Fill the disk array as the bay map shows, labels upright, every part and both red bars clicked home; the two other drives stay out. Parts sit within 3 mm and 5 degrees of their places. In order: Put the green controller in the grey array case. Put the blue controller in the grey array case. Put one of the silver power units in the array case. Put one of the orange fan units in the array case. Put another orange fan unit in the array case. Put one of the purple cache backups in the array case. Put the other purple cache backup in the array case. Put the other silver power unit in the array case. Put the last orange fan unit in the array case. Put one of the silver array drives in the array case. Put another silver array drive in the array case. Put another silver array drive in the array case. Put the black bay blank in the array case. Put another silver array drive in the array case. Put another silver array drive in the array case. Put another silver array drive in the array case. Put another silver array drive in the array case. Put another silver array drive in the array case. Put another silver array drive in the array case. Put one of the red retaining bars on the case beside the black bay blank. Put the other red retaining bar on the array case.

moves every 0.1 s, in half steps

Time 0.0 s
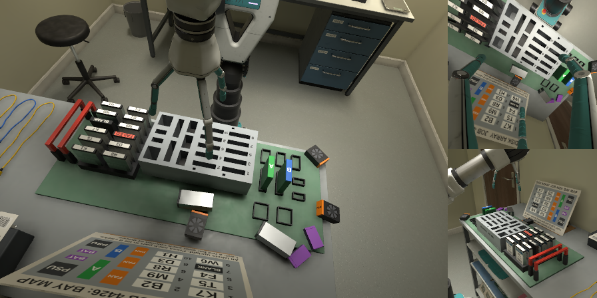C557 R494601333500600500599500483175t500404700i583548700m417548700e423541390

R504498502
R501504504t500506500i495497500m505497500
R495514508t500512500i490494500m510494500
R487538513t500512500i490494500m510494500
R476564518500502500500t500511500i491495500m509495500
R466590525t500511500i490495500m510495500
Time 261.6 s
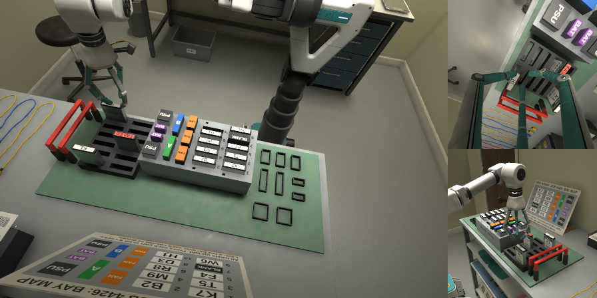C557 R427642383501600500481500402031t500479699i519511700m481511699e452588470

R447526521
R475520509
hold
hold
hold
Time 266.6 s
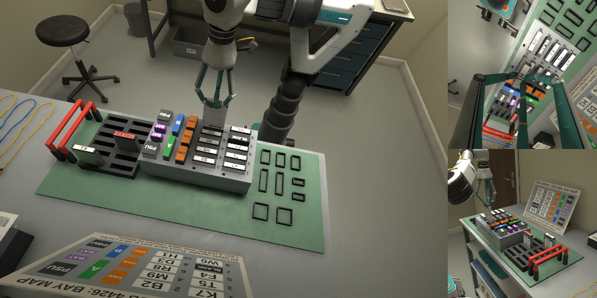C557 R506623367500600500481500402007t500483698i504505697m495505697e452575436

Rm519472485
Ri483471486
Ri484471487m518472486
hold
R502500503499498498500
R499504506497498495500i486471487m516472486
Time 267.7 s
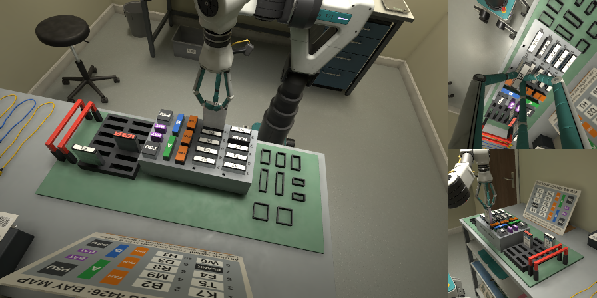C557 R505626368503600498482499402007t500483699i504504697m495504697e451577440

R501518502
R502516503
R504516502t500536484i487473489m514474488
R504512502
hold
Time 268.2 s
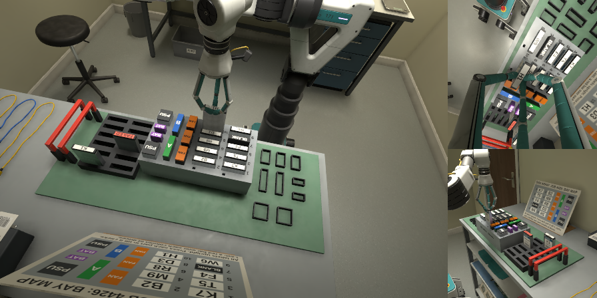C557 R505630368503600498482499402007t500483698i504504697m495504697e451578441

hold
hold
hold
R503506501
R503520501
R502546503t500537483i487473488m515474487
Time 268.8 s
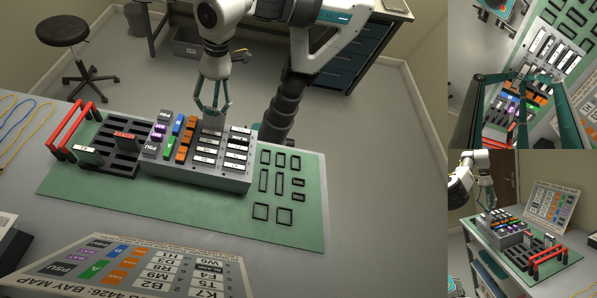C557 R505632367503600498482499402007t500483698i504504697m495504697e451579441

R502570503
R502580503
R504582502t500538483i486472488m516473487
R504576502t500539482i486471487m517472486
R502568503
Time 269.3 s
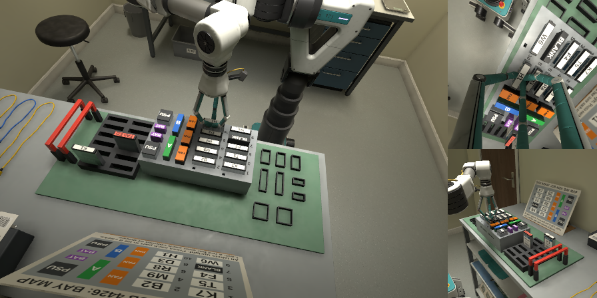C557 R505647367503600498482499402007t500483698i504504697m495504697e450583443

R502556503
R502546503t500536485i467479479m532480480
R502544503t500541483i462476474m538477475
Rt500545479i458473469m542474470
Rt500546478i456472467m543472469
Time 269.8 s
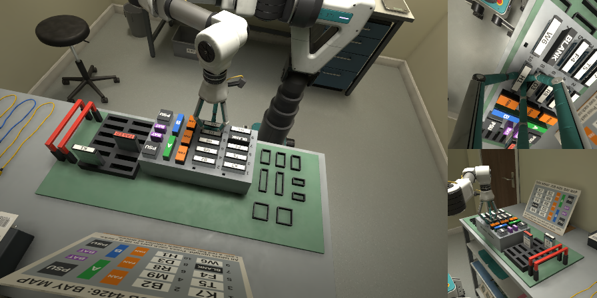C557 R505651368502600497482497402006t500484697i503505696m497505696e450584444

hold
Rt500547477i455470465m544471467
Rt500549476i453469463m546470465
R501526502t500538484i463476475m536476476
R501512502t500513496i486491494m513491494
R501496502t500499500i500500501m500500501
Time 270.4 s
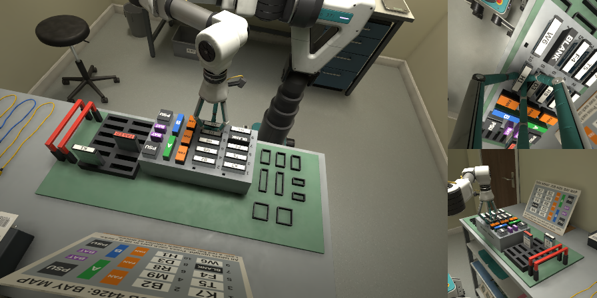C557 R505651368502600497482497402007t500484697i504506697m497506696e450584444

R502488499t500498500i501500500m499500500
R503482501t500499500i499499499
R501464502i499500499m499500500
R497448502500502500500t500499500i500500499m498501500
R476440504500510500500
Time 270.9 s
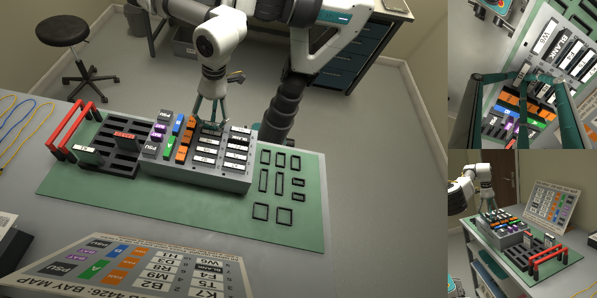C557 R505648367503600498482498402012t500481697i506507697m494507696e450583443

R448444505501524502500
R412460505503540501500t500499501i504501501m495502501
R382476505503552501500t500498501i509503502m491503502
R364490507503558501500t500499501i510503502m491503502
R355496508503562501500t500500501i508502501m493502502
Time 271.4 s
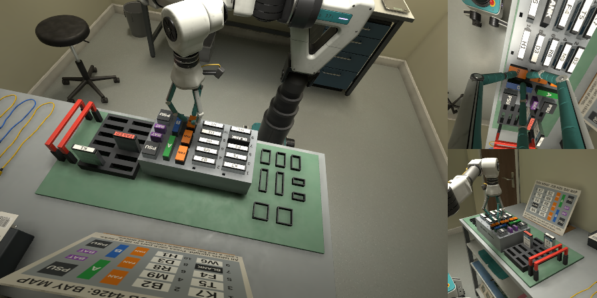C557 R488641368503600498458500409023t500479698i513509698m486510698e450583452

R352496508501564502500i504501501
R350496507501564502500t500500501m497500501
R350498507501564502500
R350498507502564503500i501500500
R350498507502564503500
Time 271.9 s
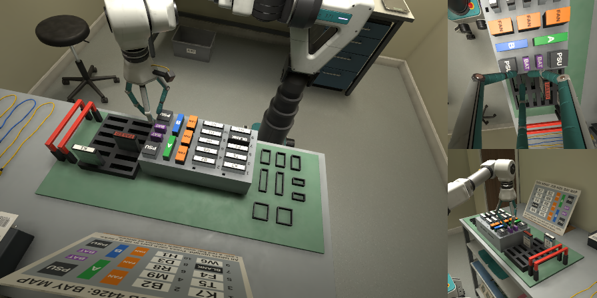C557 R456641369502600499421501438029t500479699i518510699m482510699e450584460

R351496509502564503500
R351496509501564502500
R351496509501564502500
R352498508502564503500
R351498506501564504500
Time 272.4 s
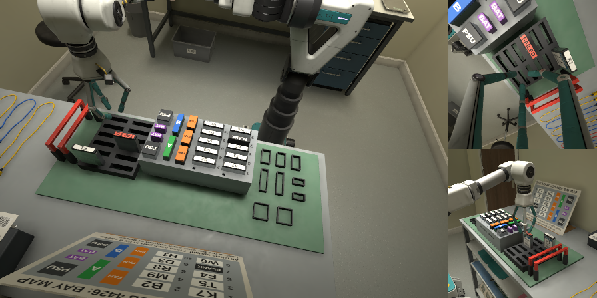C557 R429640371502600500404502473029t500479699i518510699m482510699e450584459

R351498506501564504500
R355502508501562504500
R374518508501556504500
R397536507499546503500
R432544506499530503500
